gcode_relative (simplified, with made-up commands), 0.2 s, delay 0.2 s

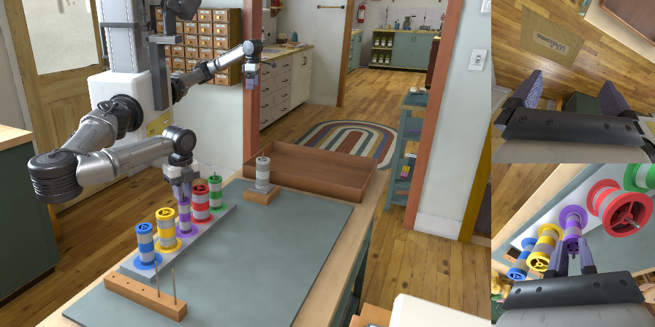R 307 -339 980, 0 0 -100, 65 76 0, 20. L 345 517 1136, 0 0 -100, 0 -100 0, 94. Base. Camera 698 -1266 1513, -19 90 -40, 98 21 0

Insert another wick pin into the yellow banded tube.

T1 G91 G1 X0.5 Y-1.3 Z19.1
